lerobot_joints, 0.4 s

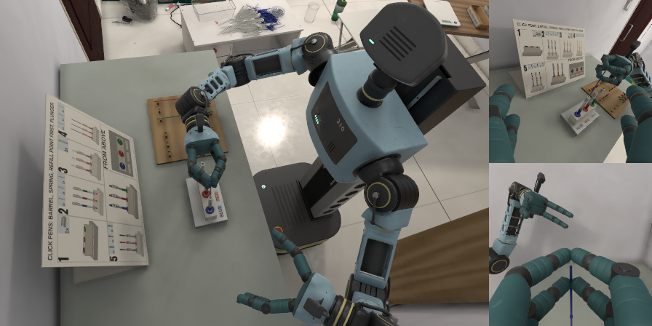R joints 56 23 -47 96 -63 45 -139, 487 105 265, 0 100 0, 100 0 0, 0, tips 18 -6 130, 19 7 130, -19 8 131, -19 -7 131. L joints 21 45 37 117 -77 93 -91, 434 321 306, 61 -73 -30, -66 -68 32, 112, tips 19 66 131, 19 -66 131, -19 -66 131, -19 66 131. Torso joints 540. Base. Camera 556 362 875, -23 -41 -88, -96 27 12
{"right_j1.pos": 56.3, "right_j2.pos": 22.6, "right_j3.pos": -46.9, "right_j4.pos": 95.5, "right_j5.pos": -63.2, "right_j6.pos": 44.6, "right_j7.pos": -139.4, "right_grip.pos": 0, "right_thumb_x.pos": 18.4, "right_thumb_y.pos": -5.9, "right_thumb_z.pos": 130.5, "right_index_x.pos": 18.6, "right_index_y.pos": 7.2, "right_index_z.pos": 130.5, "right_middle_x.pos": -18.6, "right_middle_y.pos": 7.9, "right_middle_z.pos": 131.0, "right_ring_x.pos": -18.6, "right_ring_y.pos": -7.1, "right_ring_z.pos": 131.2, "left_j1.pos": 20.5, "left_j2.pos": 44.9, "left_j3.pos": 37.0, "left_j4.pos": 117.3, "left_j5.pos": -77.4, "left_j6.pos": 93.1, "left_j7.pos": -91.5, "left_grip.pos": 100, "left_thumb_x.pos": 18.6, "left_thumb_y.pos": 66.1, "left_thumb_z.pos": 131.0, "left_index_x.pos": 18.6, "left_index_y.pos": -66.1, "left_index_z.pos": 131.0, "left_middle_x.pos": -18.6, "left_middle_y.pos": -66.1, "left_middle_z.pos": 131.0, "left_ring_x.pos": -18.6, "left_ring_y.pos": 66.1, "left_ring_z.pos": 131.0, "t1.pos": 539.7, "forward.pos": 0.0, "left.pos": 0.0, "turn_left.pos": 0.0}

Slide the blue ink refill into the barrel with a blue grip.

{"right_j1.pos": 53.0, "right_j2.pos": 22.6, "right_j3.pos": -46.9, "right_j4.pos": 95.3, "right_j5.pos": -63.0, "right_j6.pos": 44.8, "right_j7.pos": -143.0, "right_grip.pos": 0, "right_thumb_x.pos": 18.4, "right_thumb_y.pos": -3.9, "right_thumb_z.pos": 129.6, "right_index_x.pos": 18.6, "right_index_y.pos": 3.8, "right_index_z.pos": 128.7, "right_middle_x.pos": -18.6, "right_middle_y.pos": 2.2, "right_middle_z.pos": 128.3, "right_ring_x.pos": -18.6, "right_ring_y.pos": -1.6, "right_ring_z.pos": 128.5, "left_j1.pos": 20.5, "left_j2.pos": 44.9, "left_j3.pos": 37.0, "left_j4.pos": 117.3, "left_j5.pos": -77.4, "left_j6.pos": 93.1, "left_j7.pos": -91.5, "left_grip.pos": 100, "left_thumb_x.pos": 18.6, "left_thumb_y.pos": 66.1, "left_thumb_z.pos": 131.0, "left_index_x.pos": 18.6, "left_index_y.pos": -66.2, "left_index_z.pos": 131.0, "left_middle_x.pos": -18.6, "left_middle_y.pos": -66.2, "left_middle_z.pos": 131.0, "left_ring_x.pos": -18.6, "left_ring_y.pos": 66.2, "left_ring_z.pos": 131.0, "t1.pos": 539.7, "forward.pos": 0.0, "left.pos": 0.0, "turn_left.pos": 0.0}
